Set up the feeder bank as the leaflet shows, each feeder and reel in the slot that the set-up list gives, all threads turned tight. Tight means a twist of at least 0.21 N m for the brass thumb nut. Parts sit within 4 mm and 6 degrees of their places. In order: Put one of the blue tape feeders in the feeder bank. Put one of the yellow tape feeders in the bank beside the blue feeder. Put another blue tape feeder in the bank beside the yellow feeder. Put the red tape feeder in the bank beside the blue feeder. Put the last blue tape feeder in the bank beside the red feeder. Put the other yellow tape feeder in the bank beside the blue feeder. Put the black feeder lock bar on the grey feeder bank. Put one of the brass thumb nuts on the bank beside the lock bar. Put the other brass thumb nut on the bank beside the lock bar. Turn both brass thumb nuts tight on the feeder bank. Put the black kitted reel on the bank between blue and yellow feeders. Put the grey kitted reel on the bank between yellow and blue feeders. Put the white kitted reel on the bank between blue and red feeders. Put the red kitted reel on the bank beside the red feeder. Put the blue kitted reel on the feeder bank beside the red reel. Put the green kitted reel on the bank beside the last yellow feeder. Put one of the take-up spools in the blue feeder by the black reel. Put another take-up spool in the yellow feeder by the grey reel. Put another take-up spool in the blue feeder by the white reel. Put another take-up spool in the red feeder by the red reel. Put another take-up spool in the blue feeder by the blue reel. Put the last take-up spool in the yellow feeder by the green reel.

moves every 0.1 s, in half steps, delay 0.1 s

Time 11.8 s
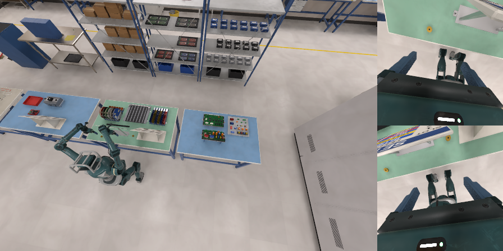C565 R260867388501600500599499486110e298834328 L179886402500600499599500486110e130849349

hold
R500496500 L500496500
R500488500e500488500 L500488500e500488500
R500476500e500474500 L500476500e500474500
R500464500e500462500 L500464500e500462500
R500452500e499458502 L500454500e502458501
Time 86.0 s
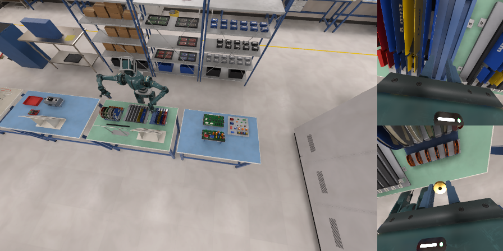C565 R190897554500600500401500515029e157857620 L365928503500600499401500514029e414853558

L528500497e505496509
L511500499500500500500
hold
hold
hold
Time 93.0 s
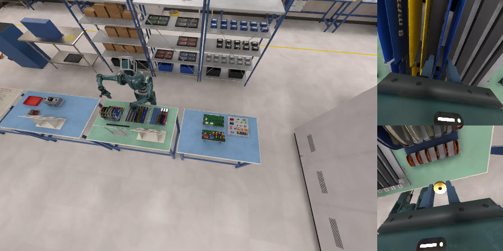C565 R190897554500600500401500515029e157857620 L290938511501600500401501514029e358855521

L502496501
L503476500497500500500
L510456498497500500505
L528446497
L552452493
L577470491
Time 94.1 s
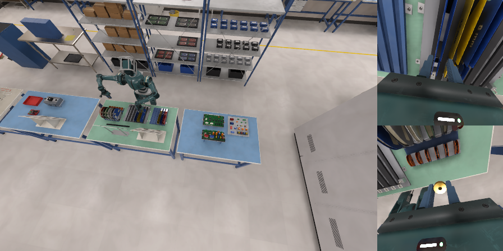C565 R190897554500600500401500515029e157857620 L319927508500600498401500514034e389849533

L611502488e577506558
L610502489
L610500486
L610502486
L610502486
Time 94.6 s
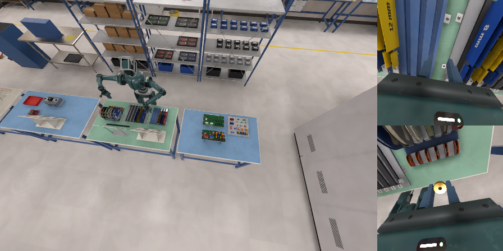C565 R190897554500600500401500515029e157857620 L348927504500600499401500514034e408852549

L611502488
L611500488e535508555
L610502489
L608502488500500500500
L608502488
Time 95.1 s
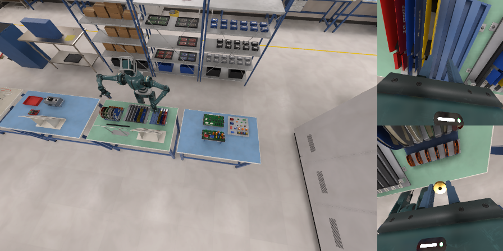C565 R190897554500600500401500515029e157857620 L377928501500600499401500514034e417856564

L604500487
L594500489
L572502492
L546502494
L521500497
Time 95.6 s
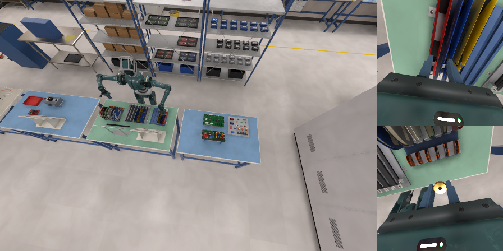C565 R190897554500600500401500515029e157857620 L400928499500600499401500514034e420858570

hold
L500500500
hold
hold
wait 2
L499520502
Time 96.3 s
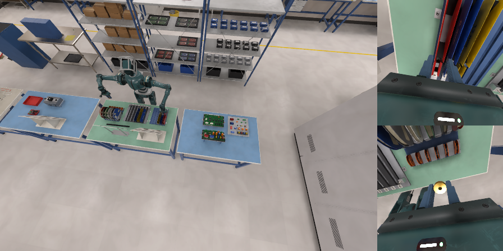C565 R190897554500600500401500515029e157857620 L402928499500600499401500514034e420858570

L499542502
L499552502503500500500
L500550500
L498536499
L500522500
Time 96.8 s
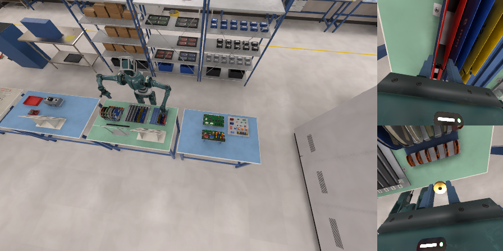C565 R190897554500600500401500515029e157857620 L401939499500600500401500514034e419859567

L500510500
Le497496500
hold
L500498500500500500466
hold
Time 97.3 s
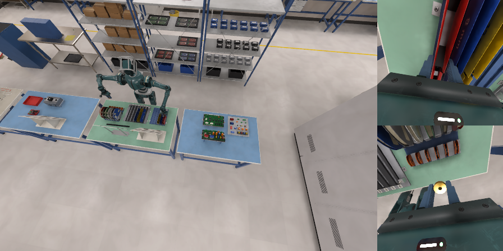C565 R190897554500600500401500515029e157857620 L401940499500600500401500514032e419859566

hold
hold
L500496500
L500476500
L497450500
L493418499
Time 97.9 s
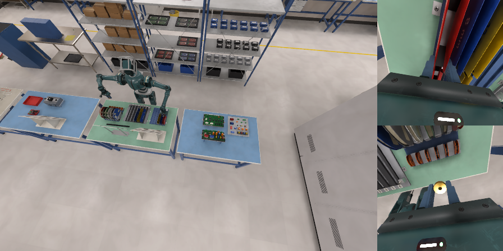C565 R190897554500600500401500515029e157857620 L402938499500600501401500514027e419858568

L486398501
L468406505
L445430507
L420460509e491484482
L401478510e489482475
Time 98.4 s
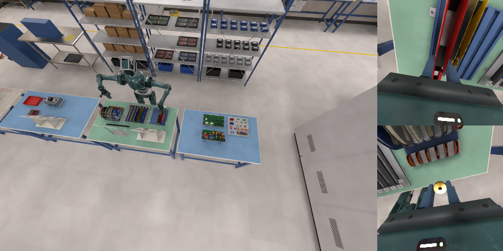C565 R190897554500600500401500515029e157857620 L393918500500600500401500514027e419856569

L392490512e484480466
L388494514e476478454
L386494513
L386494513
L386494513
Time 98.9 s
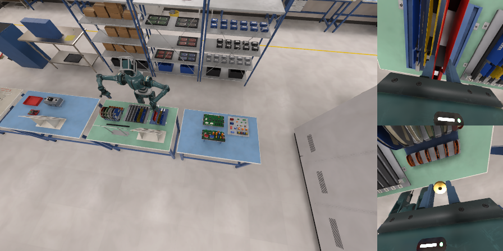C565 R190897554500600500401500515029e157857620 L365916503501600500401501514027e413850557

L388494514
L388494514e446478437
L388494514e434474435
L388494514e430480437
L388494514e423484439
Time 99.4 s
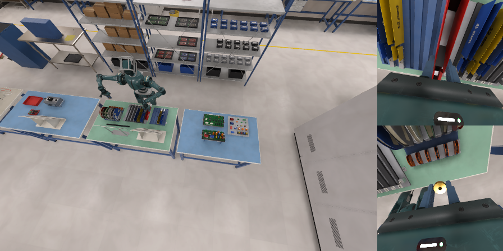C565 R190897554500600500401500515029e157857620 L335916506501600500401501514027e397845540

L388494514e419484444
L388494514e411486448
L388494514e406490454
L389494512e404492460
L389496512e401496466
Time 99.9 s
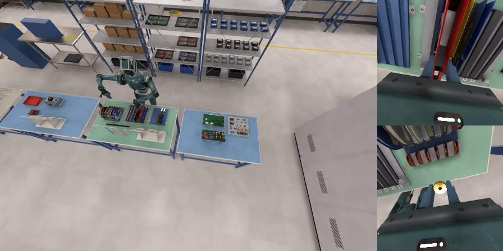C565 R190897554500600500401500515029e157857620 L306915510501600500401501514027e373843527

L392500512e401500473
L405514512e408510479
L421534511e422518485
L444558506
L465572502
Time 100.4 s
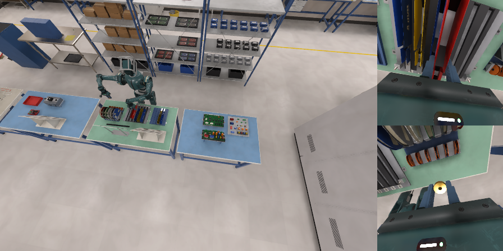C565 R190897554500600500401500515029e157857620 L281921512501600500401501514027e351846521

L482564500
L492544501
L497520500
hold
hold
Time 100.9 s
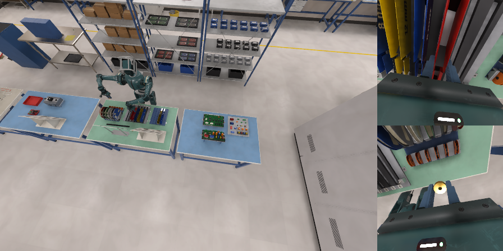C565 R190897554500600500401500515029e157857620 L277933513501600500401501514027e347853520

hold
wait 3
L503508500
L503520500499500502500
L503524500
L502520501
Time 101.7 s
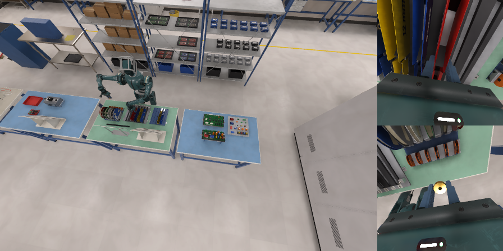C565 R190897554500600500401500515029e157857620 L278937512500600499401500514027e347855520

hold
L500502500
hold
hold
L500496500500500500500
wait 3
L500500500500500500510
L500500500500500500509
hold
hold
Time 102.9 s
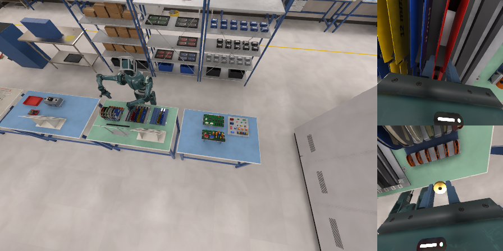C565 R190897554500600500401500515029e157857620 L278938513500600500401500514027e347856520

hold
hold
L502492501
L506470499
L515452497500500500493
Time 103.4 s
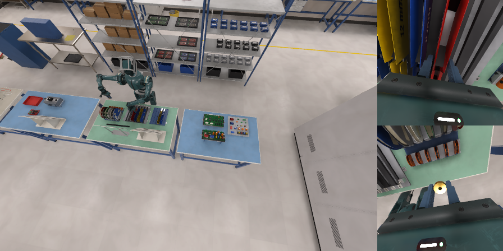C565 R190897554500600500401500515029e157857620 L278937513500600500401500514036e348855520

L535446495
L559456494
L584474492e579474514
L601490490
L608500488
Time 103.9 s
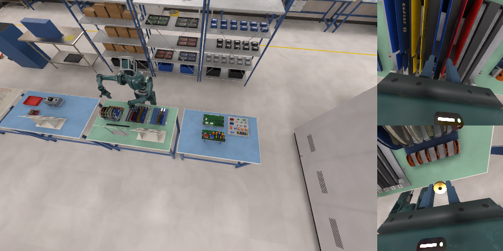C565 R190897554500600500401500515029e157857620 L292927511500600499401500514029e365848523

L611502488
L611502488e595498539
L611502488498500499500e590498545
L611502488e589502552
L611502488e585510557
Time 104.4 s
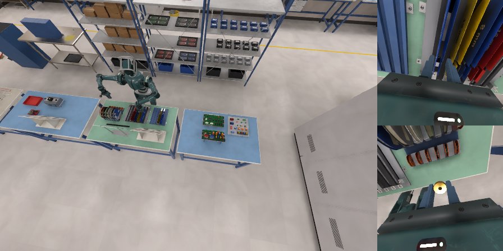C565 R190897554500600500401500515029e157857620 L321927508500600499401500514029e390849534

L611502488e574508558
L610502486e567506560
L610500486
L612500486
L612502486
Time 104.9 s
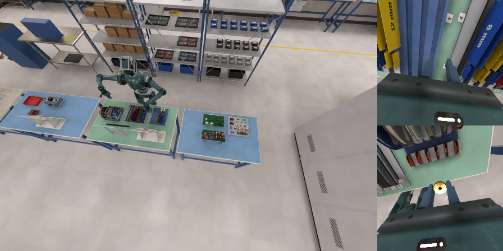C565 R190897554500600500401500515029e157857620 L350927505499600499401500514029e408852551

L611502488
L611502488
L608502488
L604502487
L591500490
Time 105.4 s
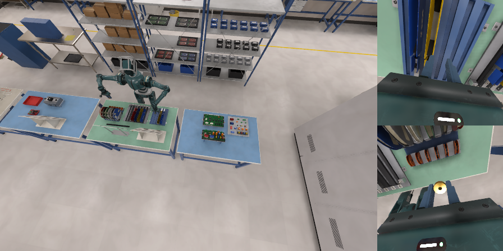C565 R190897554500600500401500515029e157857620 L378928501499600499401499514029e418856565

L568500493
L542500496
L518500497
hold
hold
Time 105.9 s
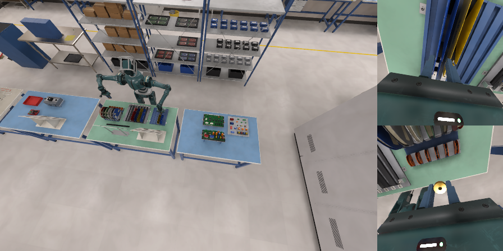C565 R190897554500600500401500515029e157857620 L391928500500600499401500514029e419857568

L500500500500498500500
hold
hold
hold
L497522500e495494493
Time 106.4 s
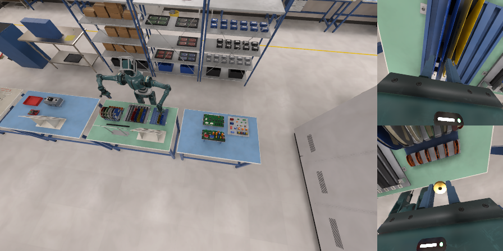C565 R190897554500600500401500515029e157857620 L391928500500600499401500513029e419857568

L497542500501500498500
L498550499
L500550500
L500538500
L500522500
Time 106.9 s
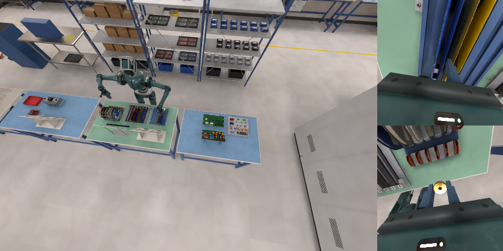C565 R190897554500600500401500515029e157857620 L391939500500600500401500513029e418858565

L500510500
hold
hold
L500498500500500500471
hold
hold
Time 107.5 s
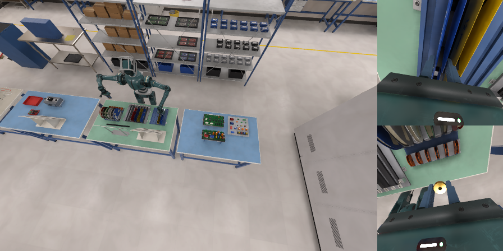C565 R190897554500600500401500515029e157857620 L391940500500600500401500513023e418858564

hold
L500496500
L500476500
L497448500
L493416499
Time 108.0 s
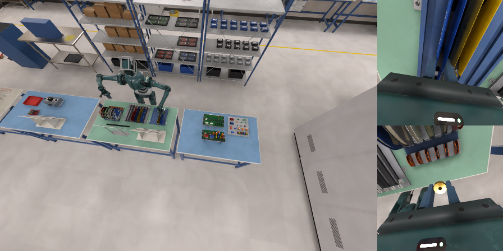C565 R190897554500600500401500515029e157857620 L391938500500600500401500513019e418858566

L486396501
L465406505
L442430507
L414462510e486478473
L395484512e479478459
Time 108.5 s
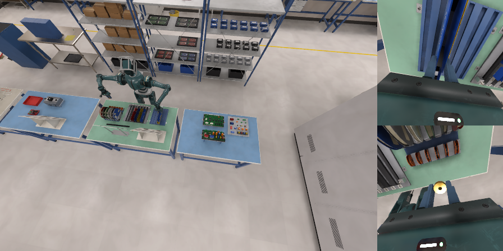C565 R190897554500600500401500515029e157857620 L382917501500600500401500513019e418854565

L386494513e473474452
L385496514
L386494513
L386496513
L386496513
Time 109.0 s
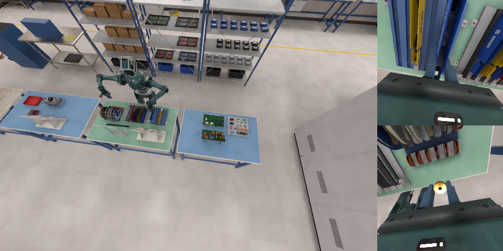C565 R190897554500600500401500515029e157857620 L353916504501600500401501513019e407848550

L386496515e434474435
L388494514499502502500
L388494514
L388494514
L388496514e411486448
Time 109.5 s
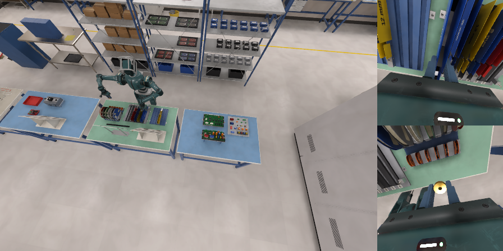C565 R190897554500600500401500515029e157857620 L326916507501600500401501513019e393844537

L386494513e406486454
L386494513e399492459
L388494514e399496466
L389496512e398498473
L389496512e397502480
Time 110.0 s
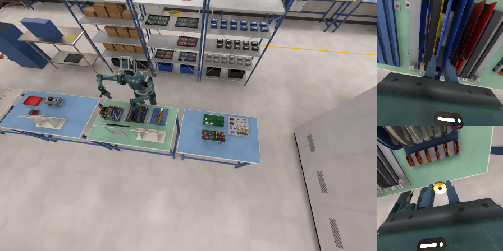C565 R190897554500600500401500515029e157856620 L294915511501600500401501513019e362842524

L392500512e396506487
L405514512e405516492
L420534509e420524496
L444558506e437532498
L465574502
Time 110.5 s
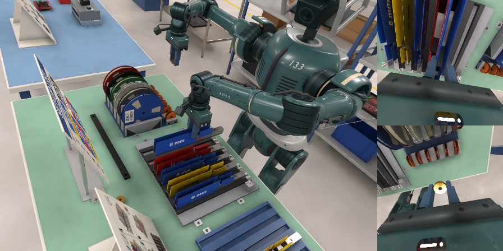C541 R503642513500600500448500586029e533602581 L523666427500600499447501585019e574592378

L488564514
L495546507
L498522502
hold
hold
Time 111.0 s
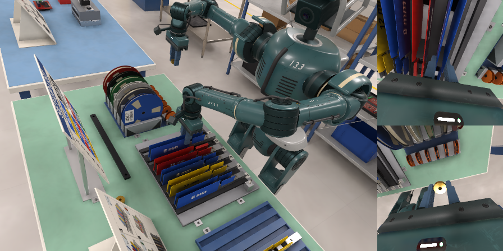C541 R503642513500600500448500586029e533601581 L521679430500600499447501585019e571599381

hold
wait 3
L500508498
L502518498
L502524500
L500518500
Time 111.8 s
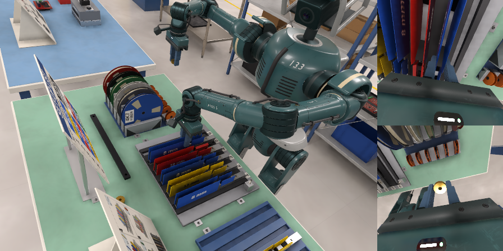C541 R503642513500600500448500586029e533602581 L521682430500600499447501585019e571601381

L500510500
hold
hold
L500496500500500500500
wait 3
L500500500500500500510
hold
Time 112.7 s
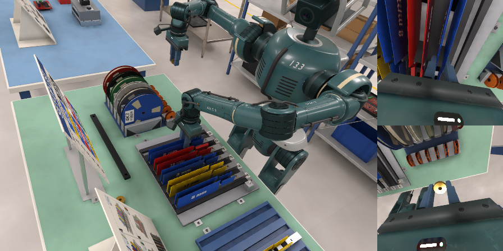C541 R503642513500600500448500586029e533602581 L521683430500600499447500585022e571602381

hold
hold
L502492500
L503470495
L510450486500500500505
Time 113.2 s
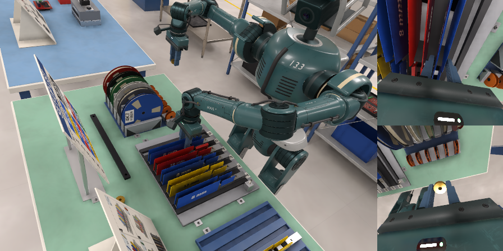C541 R503642513500600500448500586029e533602581 L521681430500600499447501585029e571600381

L521444470
L535454451
L547474428e552472439
L557492414e568480428
L562500407e574490429
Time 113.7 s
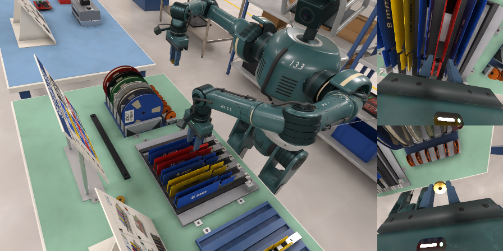C541 R503642513500600500448500586029e533601581 L531671415500600500447500585034e583593367

L563502404e581494432
L561502405e584494439
L562504407
L562502407
L561502405
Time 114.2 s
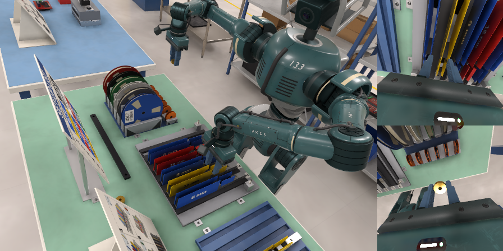C541 R503642513500600500448500586029e533602581 L547672391500600500447500585034e606593351

L561502405e595500466
L563502404
L561500405
L564502406
L561502405498500500500
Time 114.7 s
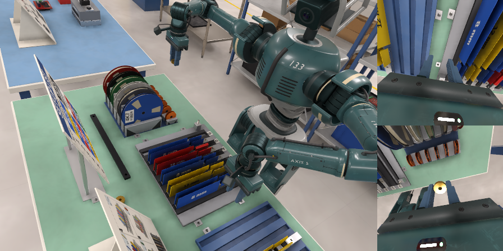C541 R503642513500600500448500586029e533602581 L563672366500600500447500585034e631595344

L561502405e587510498
L561500405e582508503
L562500407e574510506
L560502411
L552502421
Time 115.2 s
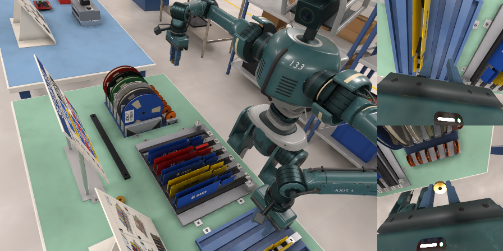C541 R503642513500600500448500586029e533601581 L579673342499600500447500585034e652598344

L538502442
L522500463
L509500484
hold
hold
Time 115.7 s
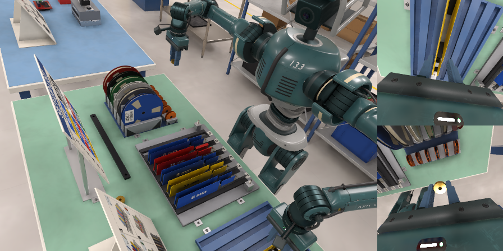C541 R503642513500600500448500586029e533602581 L585673333500600500447500585034e657600345

hold
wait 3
L500520500
L498540500
L500552502
L500548500
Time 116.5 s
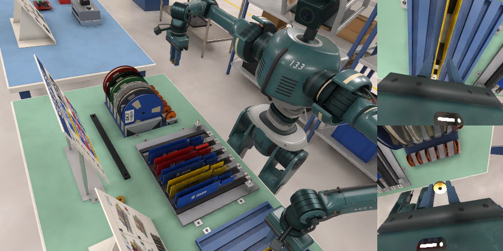C541 R503642513500600500448500586029e533602581 L585680333500600500447500585034e655601345

L500536500
L500522500
L500510500
L500504500
hold
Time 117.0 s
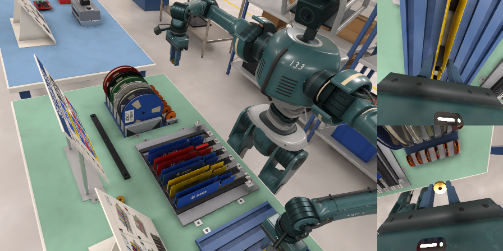C541 R503642513500600500448500586029e533602581 L585685333500600500447500585034e654602344

L500500500500500500465
hold
hold
hold
L500496500
L498478502
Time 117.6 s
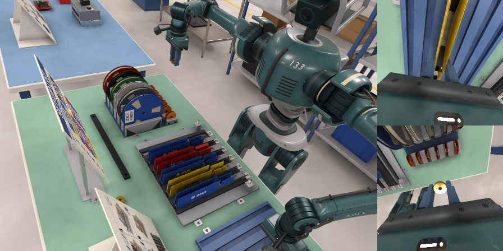C541 R503642513500600500448500586029e533602581 L585685333500600500447500585023e654602344

L494454509
L476442533
L461442560
L448450581
L442458589e446476494
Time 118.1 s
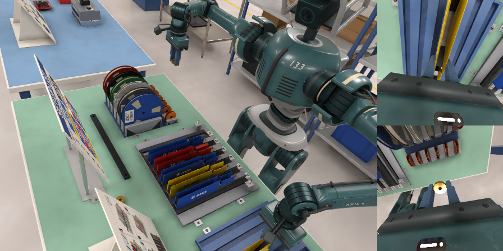C541 R503642513500600500448500586029e533601581 L579674342500600500447500585023e650599344

L440464593e430474495
L438464593e424472498
L440466593e421472503
L440466593e418476507
L440464593e411474515
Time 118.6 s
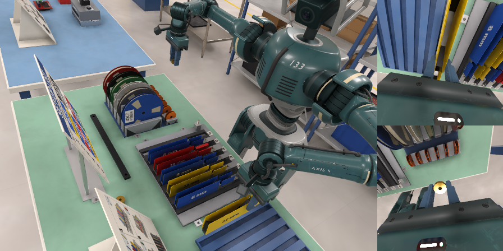C541 R503642513500600500448500586029e533602581 L564666366500600499447501585023e631593344

L440468593e410476519
L438474593e409476525
L439482595e405478534
L439490595
L439494595
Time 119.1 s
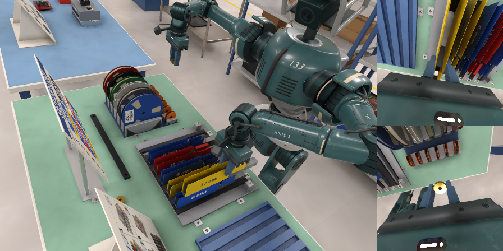C541 R503642513500600500448500586029e533602581 L548660390500600499447501585023e606587352

L437496597
L437496597e410496562
L437496596e413498569
L439496595e422500572
L439498595e427504577
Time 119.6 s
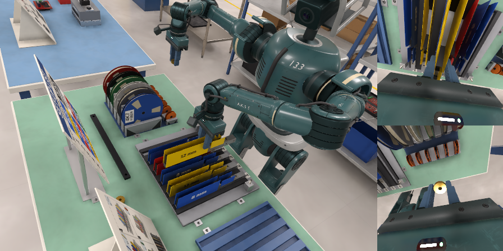C541 R503642513500600500448500586029e533601581 L531660415500600499447501585023e583587369

L440502593e432508582
L445516584
L454534570
L465558549
L476574533
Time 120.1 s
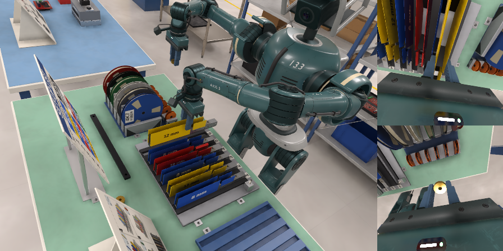C541 R503642513500600500448500586029e533601581 L517665437500600499447501585023e568594388

L485566519
L492546510e489526518
L496522501e497508507
Le498500502
hold
